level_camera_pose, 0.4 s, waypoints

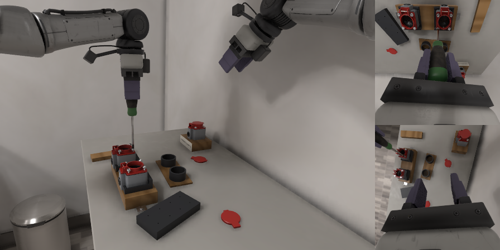R 121 26 642, -48 74 47, 70 -1 72, 50. L -147 115 634, 0 100 -1, -28 1 96, 29. Base. Camera 372, 1 30 95, 100 -4 0
R530507411452574547570499572050 L463529408500600499472501596029 B500500500

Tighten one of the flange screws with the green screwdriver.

L463530408500600499549500587000
